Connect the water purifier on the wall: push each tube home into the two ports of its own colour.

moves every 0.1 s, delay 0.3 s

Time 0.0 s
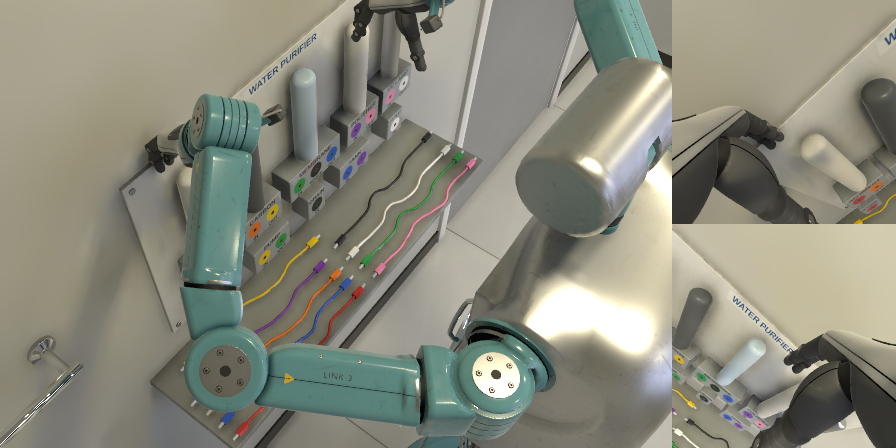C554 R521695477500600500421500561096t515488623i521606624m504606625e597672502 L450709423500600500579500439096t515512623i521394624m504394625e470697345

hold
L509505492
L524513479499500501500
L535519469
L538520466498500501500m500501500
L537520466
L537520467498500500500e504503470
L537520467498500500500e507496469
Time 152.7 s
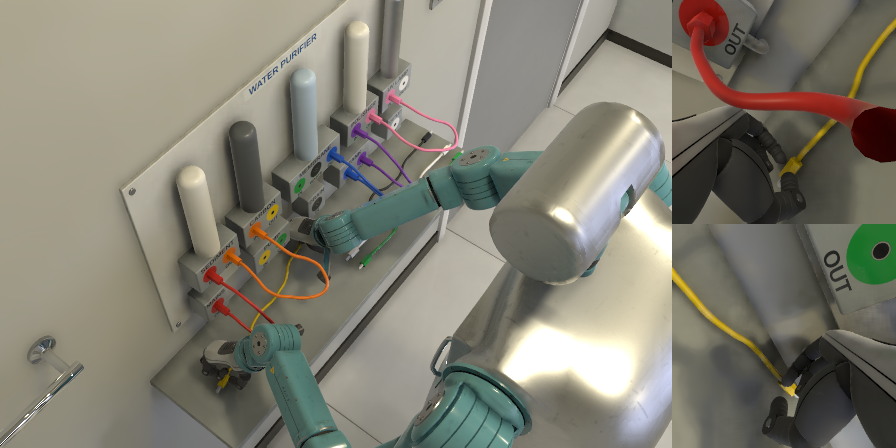C554 R490835480516595526415500553008t517532606i517566611m506543574e571760471 L449836399488596477589500455005t518468606i518438608m506457574e507782330

hold
R498501500 L497502500
hold
hold
hold
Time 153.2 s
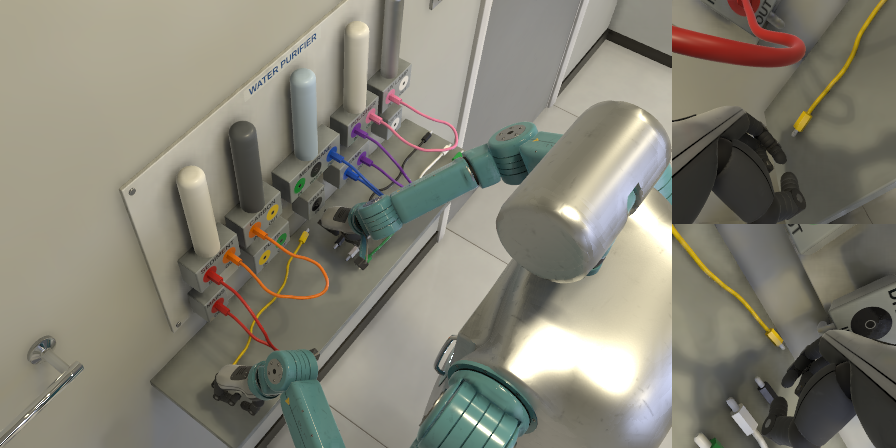C554 R505832484514596522416500554006t518532606i518563608m506543574e584759480 L455832388488596476589500454005t518468606i518438608m506457574e510783320

R501501501 L501500501
R500501500 L500500500
R501500500
hold
L501500501
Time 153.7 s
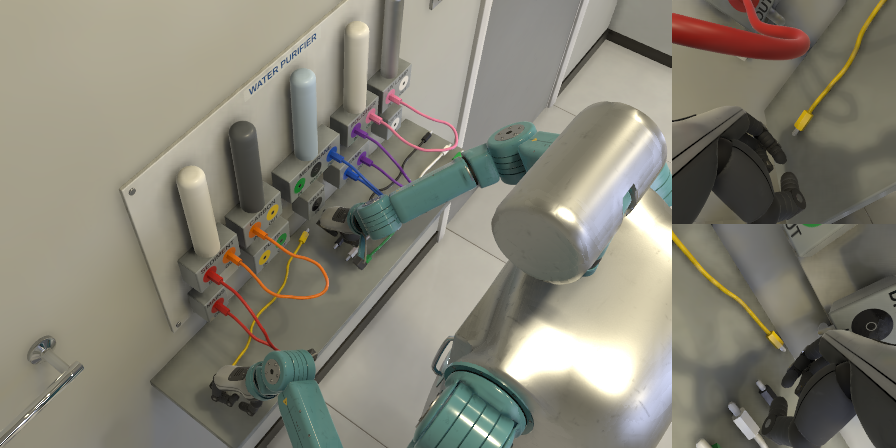C554 R504833484514597522416500554006t518532606i518562608m506543574e584759480 L454832387488596476589500455005t518468606i518438608m506457574e510783320

hold
R499500500
R484500500503496502500 L495501515
R463501501506492504500 L489502535501499500500
R452503501507490504500 L485504544501498500500
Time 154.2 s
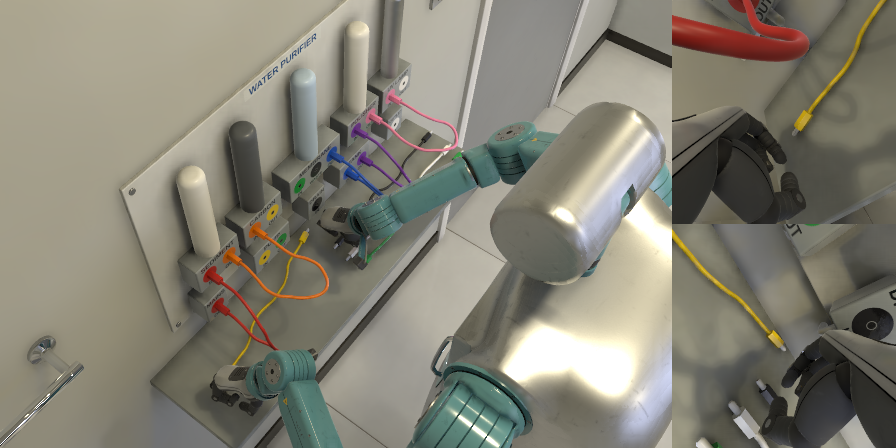C554 R504833484514597522416500554006t518532606i518562608m506543574e584759480 L454832387488596476589500455005t518468606i518438608m506457574e510783320

R444499505507489505500 L485507541
R445497508505492501500 L486511529
R496503502499500498500t500499500i500501500 L499502493 B500500500
R498500501
hold
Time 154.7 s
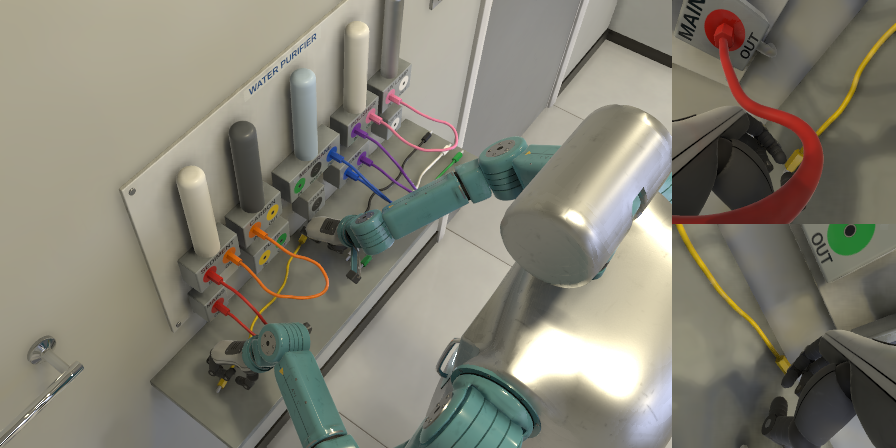C554 R495836482502595532411487544006t518532606i518562608m506543574e579762474 L450833402488597477590500456005t518468606i518438608m506457574e507782336

hold
hold
L499500501
Rt500499500
R503497496501498499500i499501500
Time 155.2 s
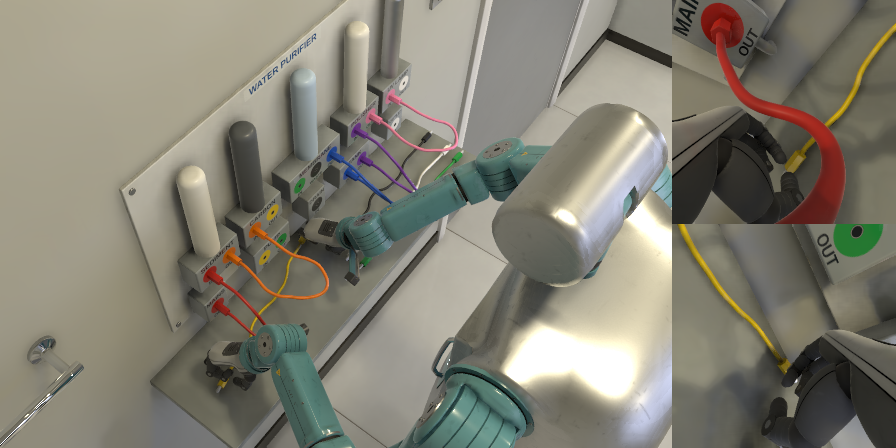C554 R494837482503595532411488543007t518531606i518563608m506543574e579763473 L450834401488597477590500456005t518468606i518438608m506457574e507782334

R509495488505494498500
R510494484508491497500t500499500
R506497485510488496500
R500498489511487496500
R497498491512486496500
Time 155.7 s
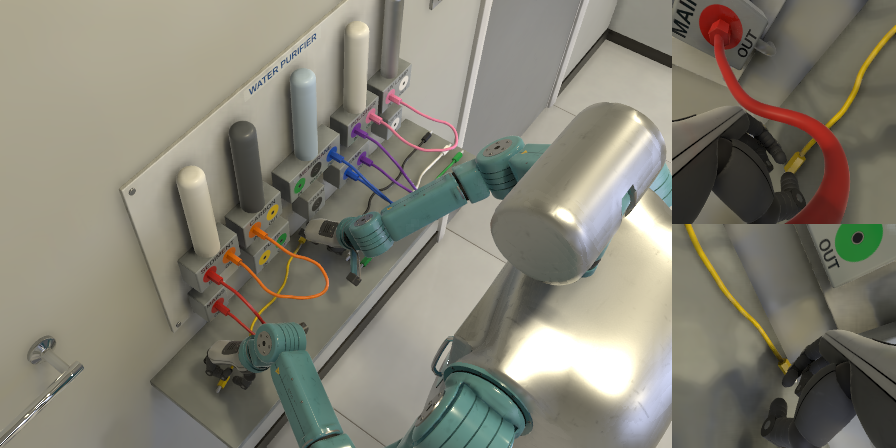C554 R495836481503594535409488540008t517530606i518564608m506543574e580763474 L450834401489597477590500456005t518468606i518438608m506457574e507782334

R496498491512486496500e493496500
R496498491512485496500
R495498492512485496500
R495499492512486496500
R493499495511487496500
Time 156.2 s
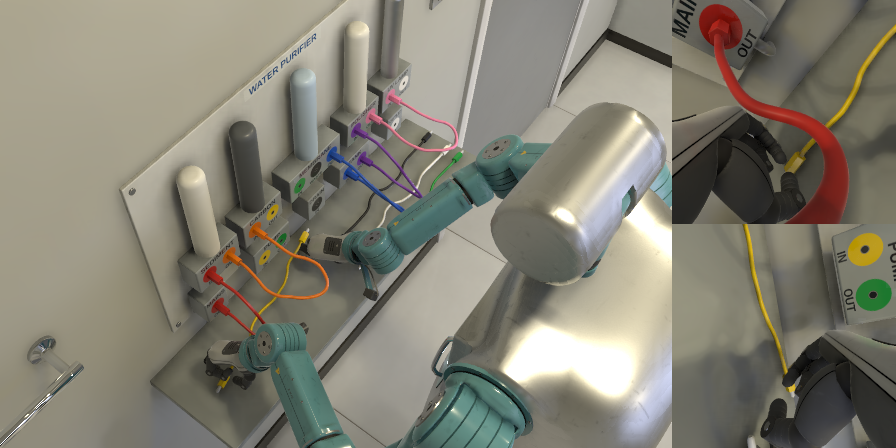C554 R496834475499585553402490515009t518530606i518564608m506543574e579762474 L450834401488597477590500456005t518468606i518438608m506457574e507783334

R489499499510488496500
R484501504508490497500
R479502509506493498500 L500500500
R476502514504494499500
R474502515504495499500
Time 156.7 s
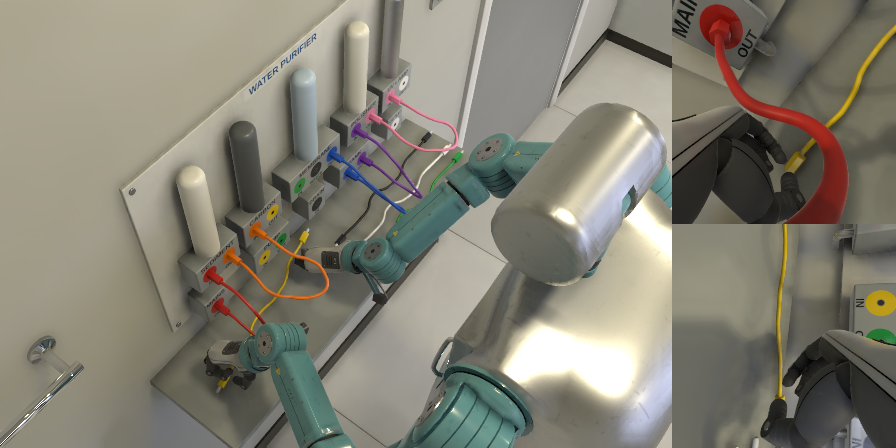C554 R491833473489571569401497487009t518530606i518564608m506543574e574760473 L450834401488597477590500456005t518468606i518438608m506457574e507783334

R479505512503496499500e483497487
R488508506
R496509503501499500500
R501510500
R504507496
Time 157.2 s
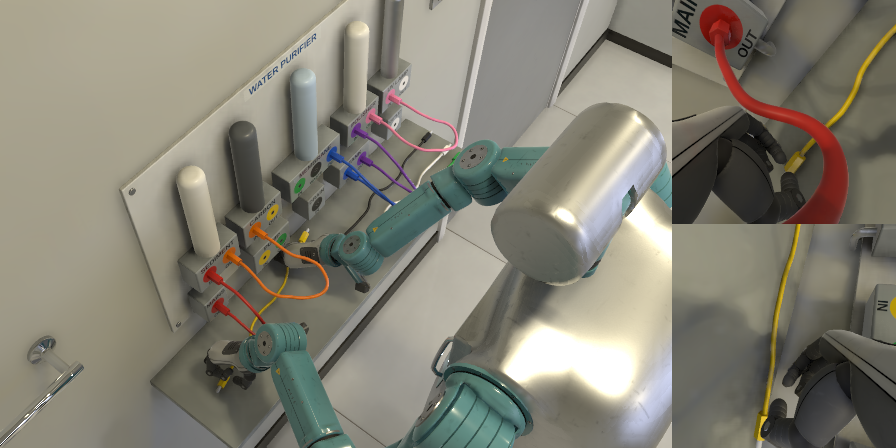C554 R480834479484566573403501478009t518530606i518564608m506543574e567759468 L450834401488597477590500456005t518468606i518438608m506457574e507783334

R509503493
R513501491
R516500489
R517500487
R516500487
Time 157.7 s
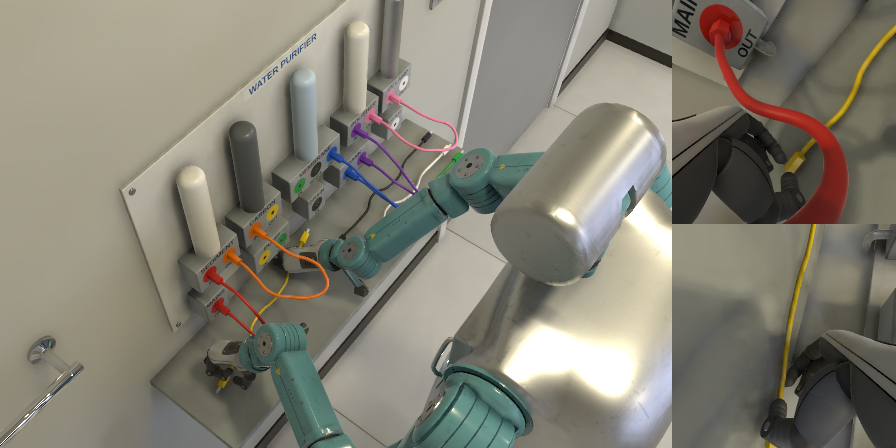C554 R480838478483565574403501477009t518530606i518564608m506543574e567761465 L450834401489597477590500456005t518468606i518438608m506457574e507783334

R515498488
R512494491i500499500e506497509
R509490496499501500500t500501500i500498499e504493510
R506487500496504500500t500506498i501494497m500500498
R508489505493507500500t500502499i500498499m500500499
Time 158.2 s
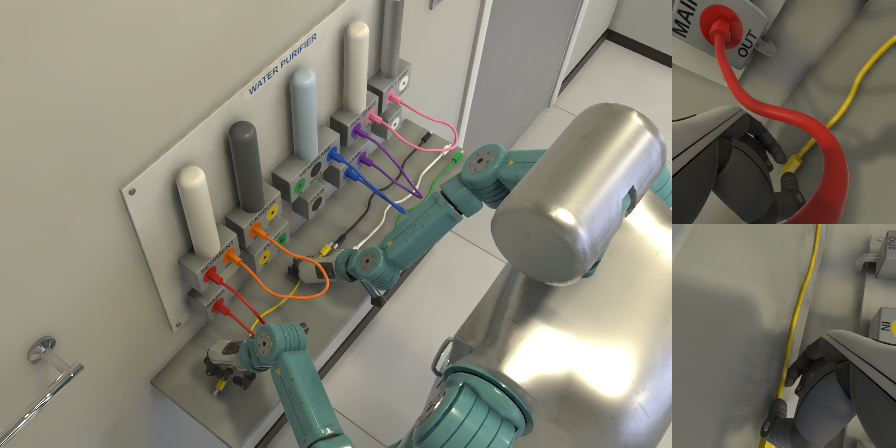C554 R489838472483566574403501477009t518530606i518564608m506543574e573763469 L450834401489597477590500456005t518468606i518438608m506457574e507783334

R511494508490511501500t501507498i501494498m500500498
R513498510488514501500t500499501i500501501m500500501
R514499510487515501500t500502500i500497500m500501500
R514498510487515501500t500497502i500503502m500500502
R515499510487515501500
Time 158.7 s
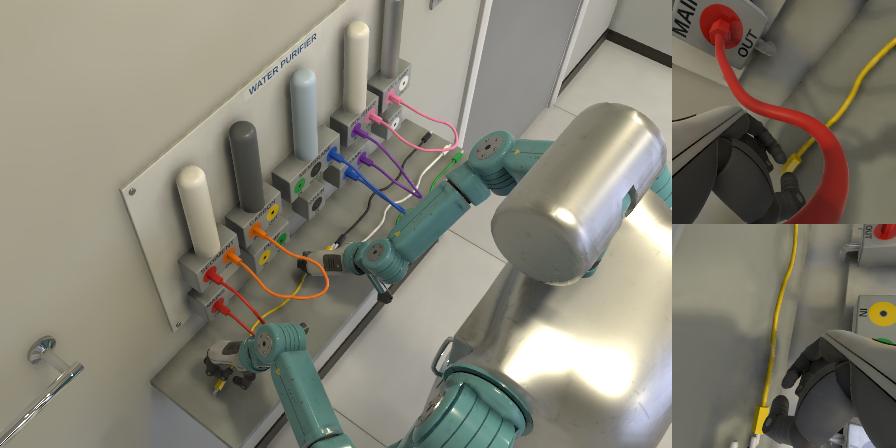C554 R494833472489572568401499486004t518533605i518561607m506543573e577760475 L450834401488597477590500456005t518468606i518438608m506457574e507782334

R515499510487514501500t500498501i500502501m500500501
R514499509488514501500
R514499510488515501500e511496509
R515499510487515501500
R515498510487514501500
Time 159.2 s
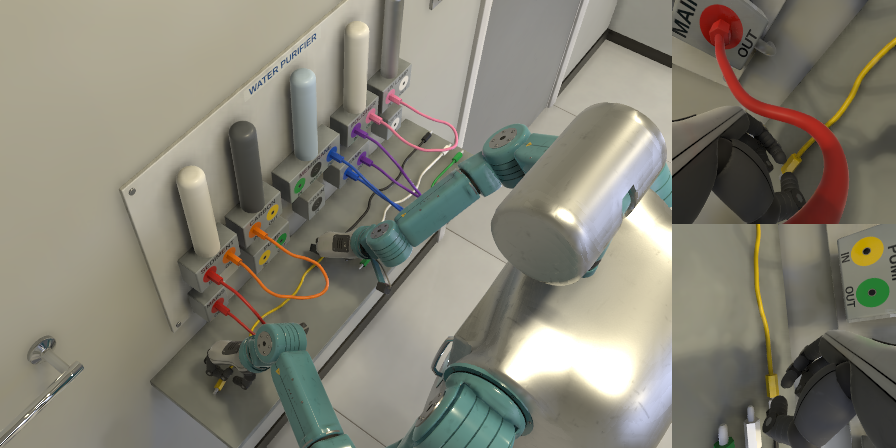C554 R502833477504586550401497514005t518532606i518562608m506543574e583760479 L450834401489597477590500456005t518468606i518438608m506457574e507782334

R515499510487514501500
R511500508491511501500
R505500503496505501500
hold
hold
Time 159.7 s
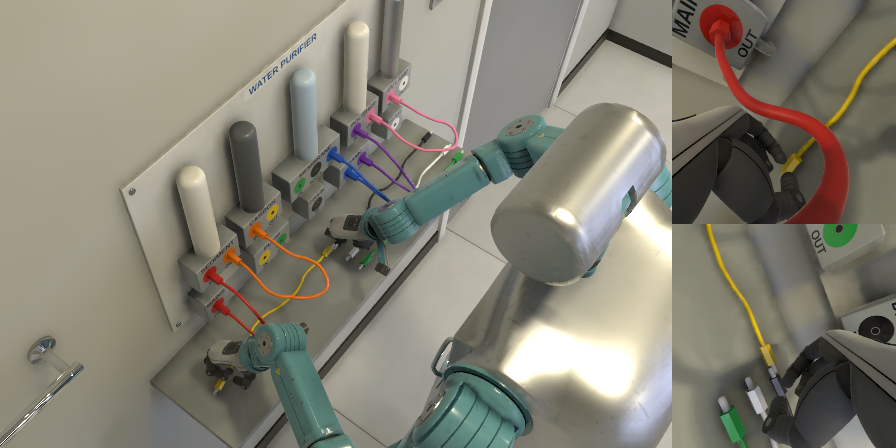C554 R510832481513596526408501540005t518532606i518562608m506543574e590758483 L450834401489597477590500456005t518468606i518438608m506457574e507783334

hold
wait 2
R498500500
R497499499
hold
hold
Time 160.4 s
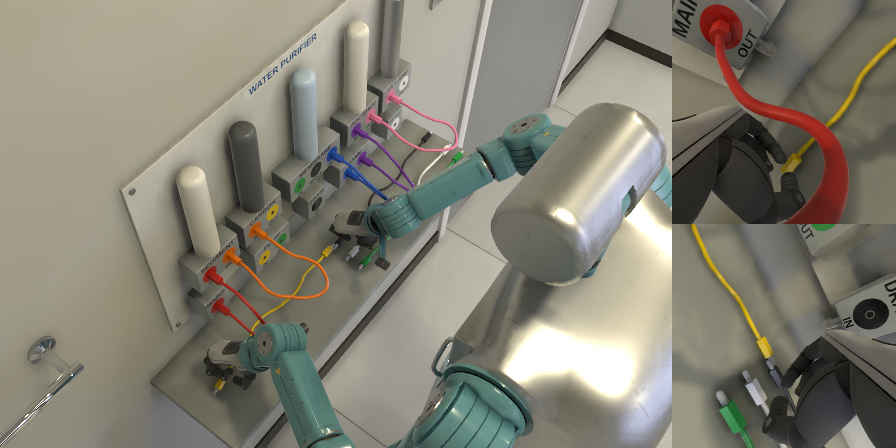C554 R511833482513597522410502544005t518532606i518562608m506543574e592758484 L450834401488597477590500456005t518468606i518438608m506457574e507783334

hold
R482502493500506500500 L494502508499501499500
R465503487500511501500 L489505515499502499500
R460505485501513501500 L490509512
R467506488501511501500 L496512504
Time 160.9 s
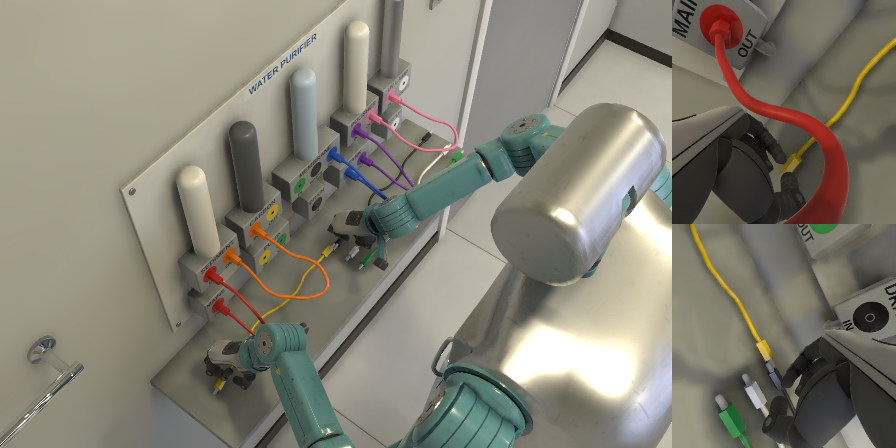C554 R510832481513597523410502544005t518532606i518562608m506543574e588759482 L450834401489597477590500456005t518468606i518438608m506457574e507782336

R481508492 L500511501
R493511497501502500500 L501510500
R499514500e495502493
R500513500e497501495 L500503500
R500508500
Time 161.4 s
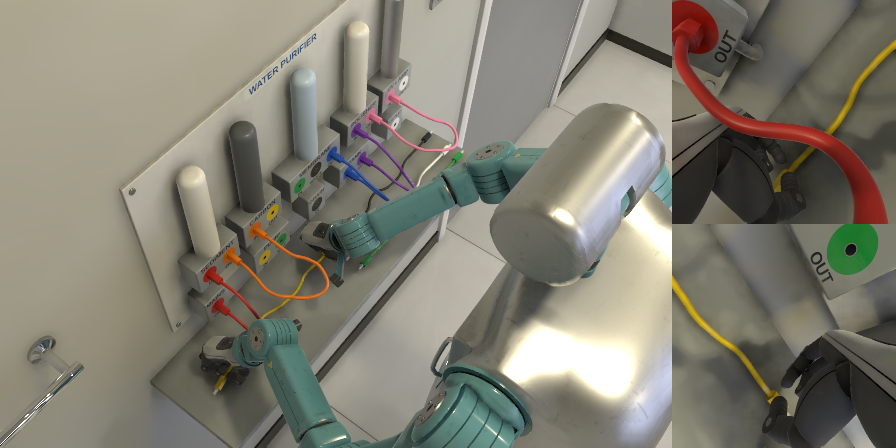C554 R495835475516597520419501559005t518532606i518562608m506543574e574762470 L447838405489597476589499455005t518468606i518438608m506457574e506781340

hold
hold
R501501499499500500500
Ri499501500
Li499500501
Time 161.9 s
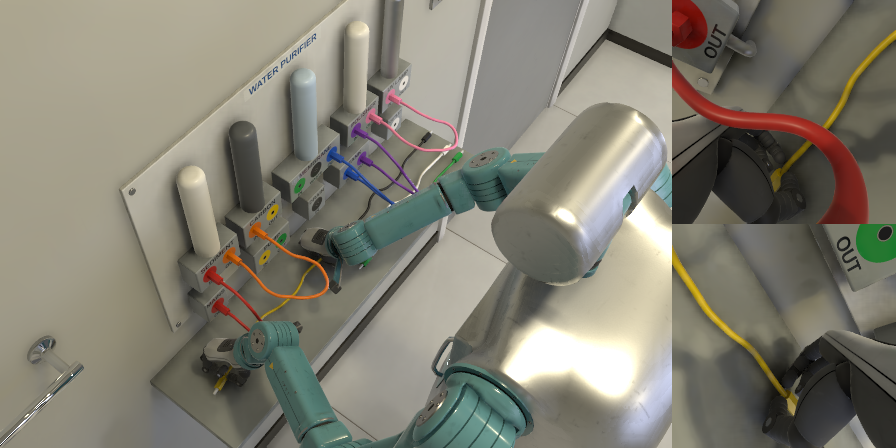C554 R494840475516596521419500559005t518532606i518561608m506543574e572763468 L447840405489597477589499455005t518468606i518438607m506457574e506781340

R500502500t500505500i500495500 Lt500495500i500504501
Ri501496501
R500501500501500500500i501496501 L500501500499500500500i501505500
R500501500501500499500i501496501 Li501505500
Ri500495500 Li501505500
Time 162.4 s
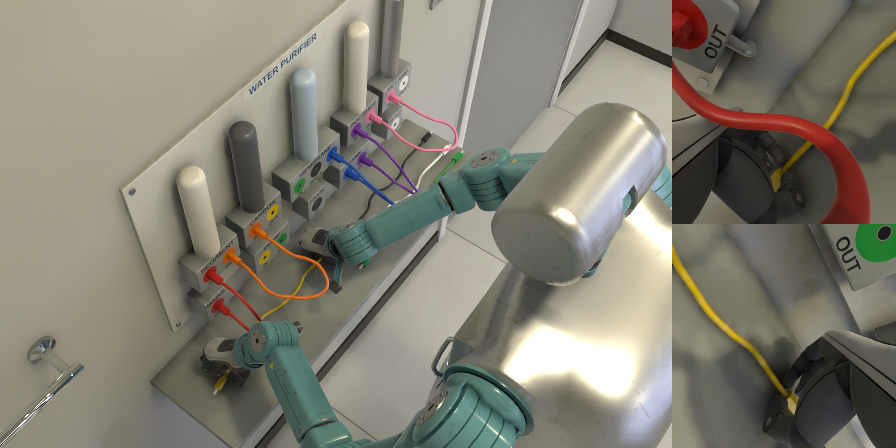C554 R494840475515597521419500559003t518534606i518560607m506543574e572763468 L447840405489597477589499455003t518466607i518440608m506457574e506781340

Rt500501500i500495500 Li500505500
R502499499t500496500i500495500 L501498499t499498500i500505500
R503494498i501495500 L502494498t499497499i500505499
R503490498i501494499 L503489498t499495499i501506498
R503487498499500501500i501494498 L503487498t500499499i501502499
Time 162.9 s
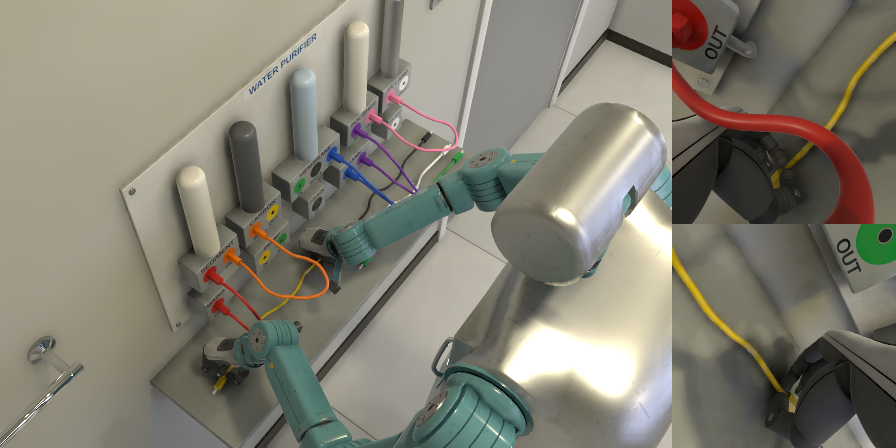C554 R494839475516596521419500559000t518537607i519556608m506543574e572763467 L447840405489596476589499454000t518464607i519445609m506457574e506781340

R502489499t499503499i500497498 L502490498t500494496i501507496m500500499
Rt500506498i501496497m500500498 Lt500489494i502511493m500500497
Rm500500497 L500499500
R500500500m500500497 Lt500492496i502507496m500500497
Rt500505498i501495497m500500497 Li501508495m500500497
